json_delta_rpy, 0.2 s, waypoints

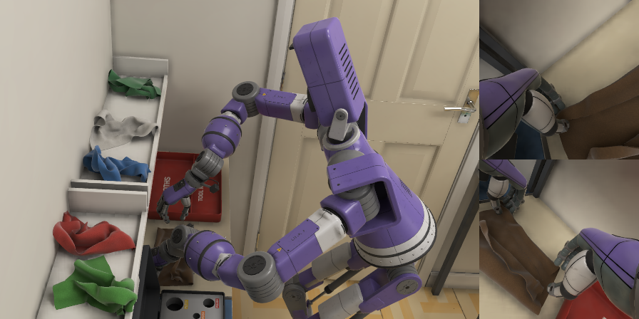R 543 -74 72, 0 0 -100, 96 27 0, 33, tips 15 23 124, 21 71 125, 4 71 125, -13 71 121. L 608 131 16, 5 0 -100, -100 8 -5, 19, tips 15 -30 125, 21 -64 126, 4 -64 125, -12 -64 122. Base. Camera 472 1266 1305, -7 -80 -59, -100 1 9

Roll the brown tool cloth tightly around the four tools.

{"right": {"position": {"x": 0.2, "y": 0.0, "z": -0.1}, "thumb": {"thumb_x": -0.1, "thumb_y": 0.4, "thumb_z": -0.5}, "index": {"index_x": 0.0, "index_y": 0.0, "index_z": -0.2}, "middle": {"middle_x": 0.0, "middle_y": -0.2, "middle_z": 0.0}, "ring": {"ring_x": 0.0, "ring_y": -0.1, "ring_z": 0.0}}, "left": {"position": {"x": -1.9, "y": -0.2, "z": -1.0}, "rotation": {"roll": 0.0, "pitch": -0.1, "yaw": 0.0}, "grip": 0.10, "thumb": {"thumb_x": 0.0, "thumb_y": -5.1, "thumb_z": 0.0}, "index": {"index_x": 0.0, "index_y": 6.0, "index_z": 0.0}, "middle": {"middle_x": 0.0, "middle_y": 5.5, "middle_z": 0.0}, "ring": {"ring_x": 0.0, "ring_y": 5.0, "ring_z": 0.0}}, "base": {"forward": 0.0, "left": 0.1, "turn_left": 0.0}}
